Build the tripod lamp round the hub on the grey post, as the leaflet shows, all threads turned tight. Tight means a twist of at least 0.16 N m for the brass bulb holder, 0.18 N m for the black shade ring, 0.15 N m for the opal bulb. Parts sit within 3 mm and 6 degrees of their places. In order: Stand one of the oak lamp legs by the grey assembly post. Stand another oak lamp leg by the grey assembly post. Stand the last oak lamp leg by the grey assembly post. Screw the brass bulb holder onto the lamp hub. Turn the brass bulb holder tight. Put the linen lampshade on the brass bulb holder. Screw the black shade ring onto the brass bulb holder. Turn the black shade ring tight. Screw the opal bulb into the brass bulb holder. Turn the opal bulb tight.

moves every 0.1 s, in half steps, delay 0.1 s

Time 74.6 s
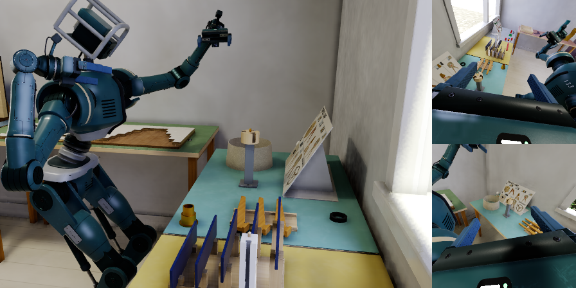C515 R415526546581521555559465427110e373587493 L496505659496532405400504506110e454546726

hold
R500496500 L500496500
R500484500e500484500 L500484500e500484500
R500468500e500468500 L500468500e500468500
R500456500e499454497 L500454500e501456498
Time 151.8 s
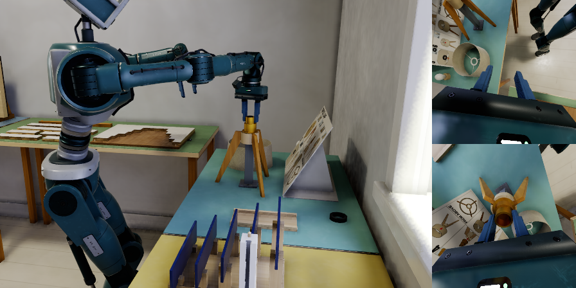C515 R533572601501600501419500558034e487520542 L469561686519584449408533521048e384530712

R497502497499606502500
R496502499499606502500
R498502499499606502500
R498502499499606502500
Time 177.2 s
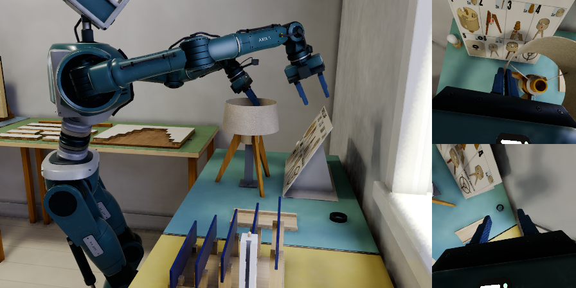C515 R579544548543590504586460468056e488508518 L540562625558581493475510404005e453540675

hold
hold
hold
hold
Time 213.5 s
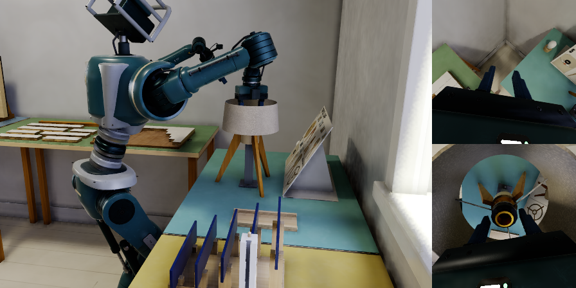C515 R533572602500600500596500528063e530506529 L508550723551578536540515410038e413541710

R500500500499422502500
R499498502499406502500
R500500500500402500500e506514500
R502500501500402500500
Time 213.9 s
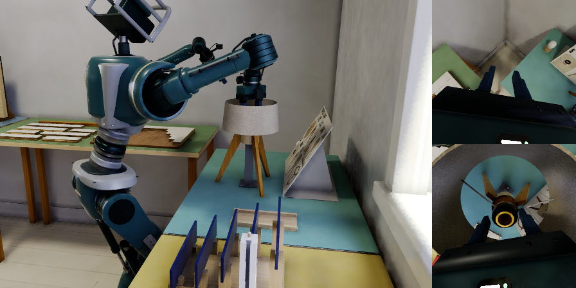C515 R533572602500600500571500571063e531508529 L508550723551578536540515410038e413542710

R500500500500402500500
R500500500500402500500e503508499
R500500500499402502500
R499500502499402502500
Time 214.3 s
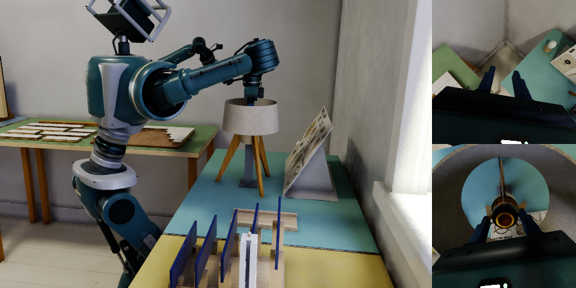C515 R533572602500600500504500600063e532510528 L508550723551578536540515410038e413541710

R500500500500402500500
R500500500500402500500e503508499
R500500500500402500500
R500500500500402500500
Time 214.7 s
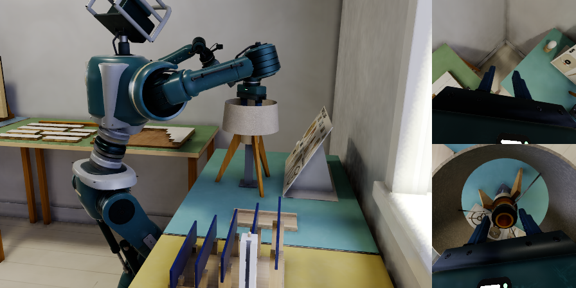C515 R533572602500600500435500576063e533513528 L508550723551578536540515410038e413542710

R500500500500410500500e503508499
R500500500500444500500
R500500500500480500500
hold
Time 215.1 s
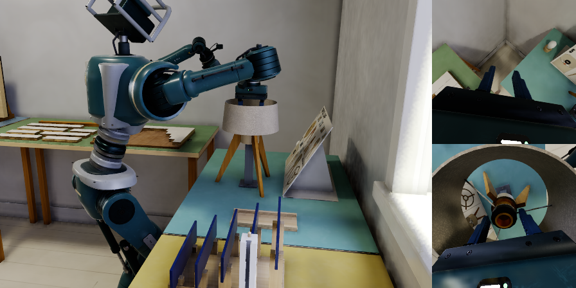C515 R533571602500600500403500525063e533515528 L508550723551578536540515410038e413541710

hold
R500500500500500500480
hold
hold
hold
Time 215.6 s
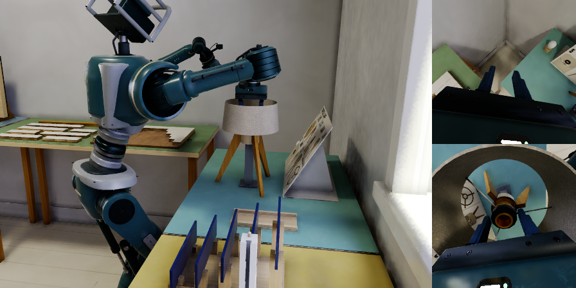C515 R533572602500600500403500523052e533515528 L508550723551578536540515410038e413541710

hold
hold
R500500500500508500500
R500500500500542500500
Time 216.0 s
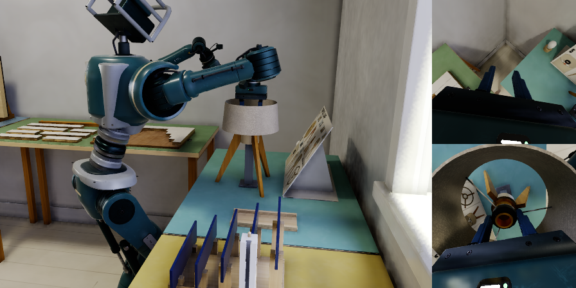C515 R533572602500600500403500524052e533515528 L508550723551578536540515410038e413541710

R500500500500578500500e497490503
R500500500500594500500
R500500500500596500500
R500500500500596500500e496486500
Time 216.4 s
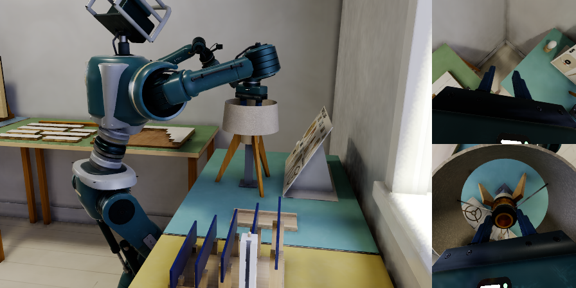C515 R533572602500600500438500579052e533513528 L508550723551578536540515410038e413542710

R500500500500598500500
R501502498498598499500
R501502498498596499500e495486502
R501502498498598499500
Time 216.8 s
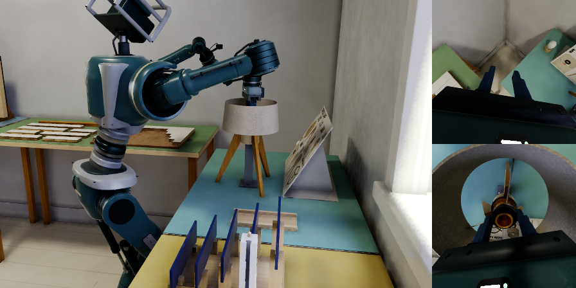C515 R533572603500600501507500600052e532510528 L508550723551578536540515410038e413542710

R501502496498596499500
R501502496498582499500
R501502496498568499500e496486500
R501502496498564499500
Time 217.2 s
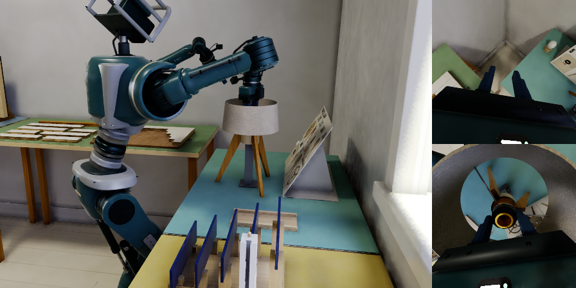C515 R533572603500600501558500581052e531509529 L508550723551578536540515410038e413542710

R501502496498562499500
R500500496500540500500
hold
R499500497
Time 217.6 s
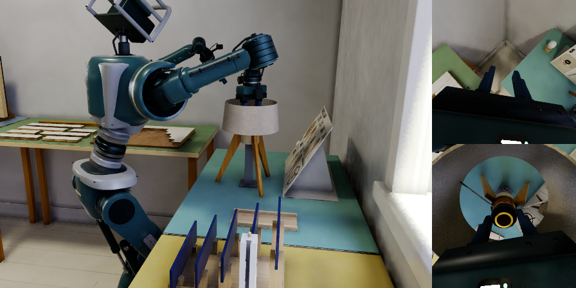C515 R533572603500600501581499558053e530507529 L508551723551578536540515410038e413541710

hold
R499500497497504501513
hold
hold
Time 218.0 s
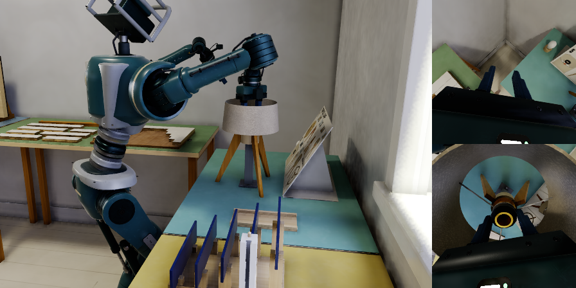C515 R533572602500600500582500557058e530507529 L508550723551578536540515410038e413541710

hold
R500498500
R500486500
R500468500
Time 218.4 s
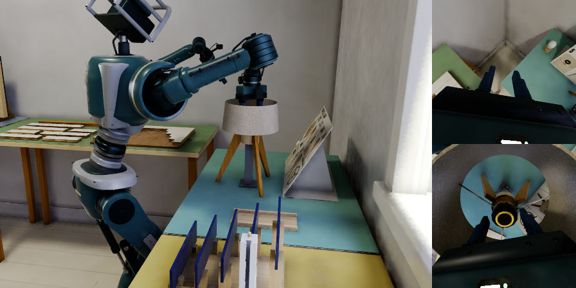C515 R533570602500600500582500557066e530506529 L508550723551578536540515410038e413541710

R506446496501502496500
R513430488502504494500e484474481
R528416472503510491500e478474466
R545410455505518487500e477480453
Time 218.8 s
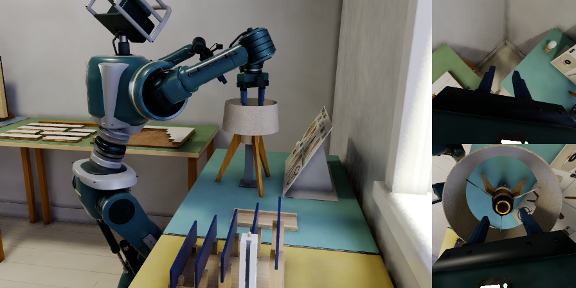C515 R536556599504600502584496553066e527502524 L508550723551578536540515410038e413542710

R560416441506522485500e477490442
R571428430506526483500e479500443
R580446423507528481500e481512442
R586460419504528482500e484518447
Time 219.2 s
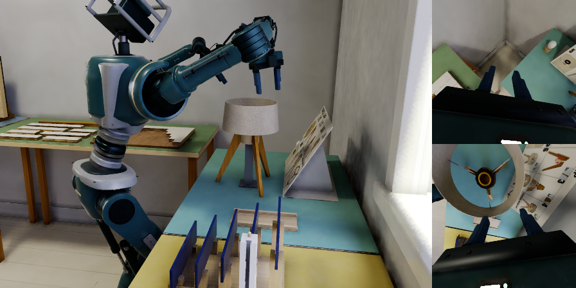C515 R551540584517598505592483536066e522502511 L508550723551578536540515410038e413542710

R589474416504530484500e487522455
R591486417504530484500e490526458
R592500419504530484500e492528463
R588512424503528486500e496530471
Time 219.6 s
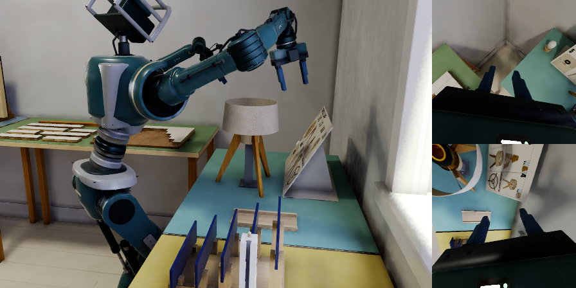C515 R570537565528596503595472514066e520507502 L508550723551578536540515410038e413541710

R576522439502522488500e499526480
R562528455502518490500e499518487
R542528473500512494500e501516492
R524524488e501510496
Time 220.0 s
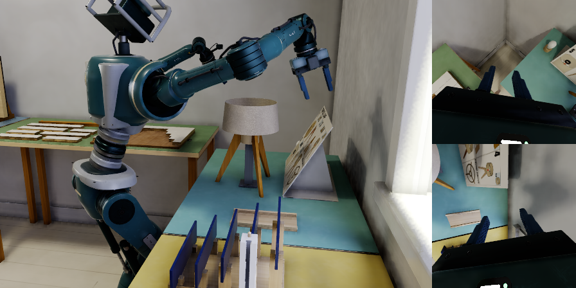C515 R584542554534594500594466500066e520512499 L508550723551578536540515410038e413541710

R510514497501500498500e501506498
R502504501501500498500
hold
hold
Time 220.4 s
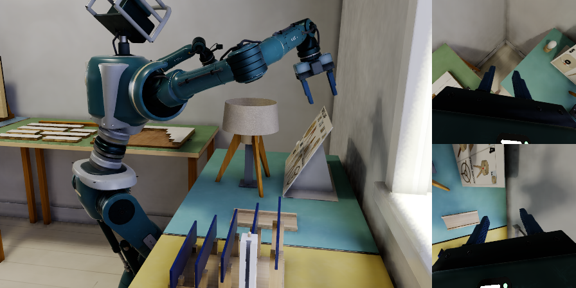C515 R585544554535594500594465499066e520513499 L508550723551578536540515410038e413542710

B500500499
B501501494
B503502484
B506503473
B509503462
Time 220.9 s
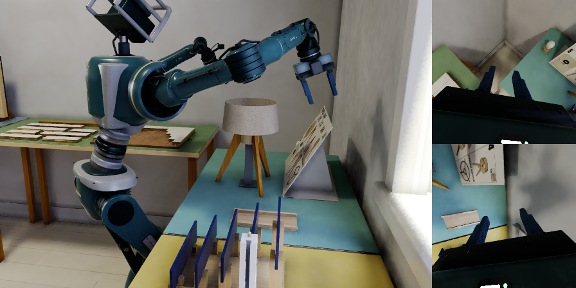C515 R584544549535594499593465496066e517513495 L512550721553578534537515408038e419542711

B512504452
B514505443
B515506436
B516506431
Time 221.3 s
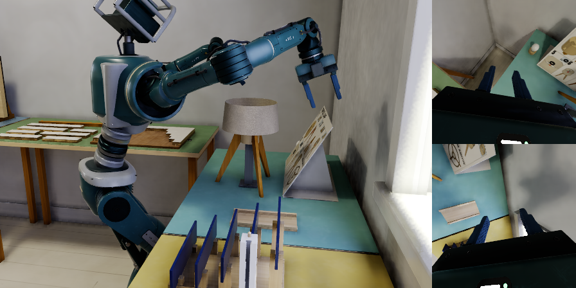C515 R581544528535594494592465482066e504513485 L537550709557578525523515404038e445542714

B518506426
B519506423
B518507423
B518507424
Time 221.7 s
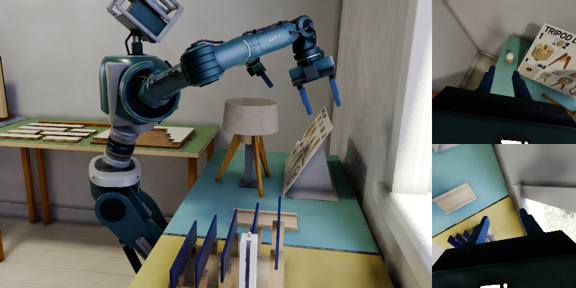C515 R571544502533594487586465464066e490513476 L564550688561578513503515401038e471542712

B517506427
B516505431
B515505437
B514505444
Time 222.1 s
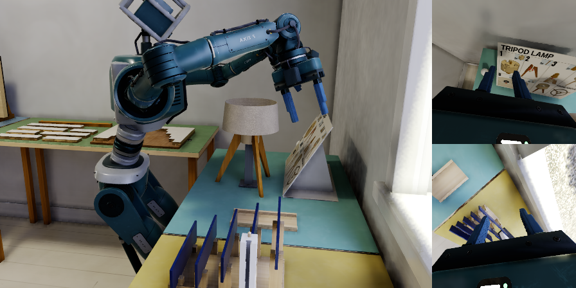C515 R555544476529594480576465446066e469513468 L590550659562578499481515403038e504542703

B511505452
B509504462
B506502473
B504501484
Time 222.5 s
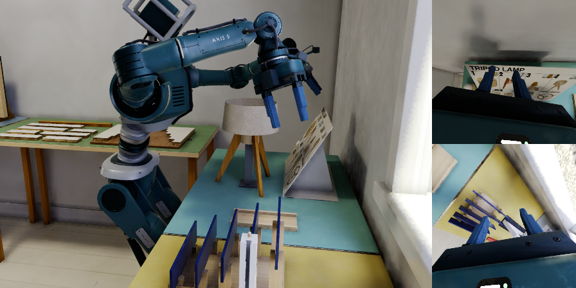C515 R540544461526594476567465435066e455513466 L602550636561578490466515407038e525542693

hold
hold
hold
hold
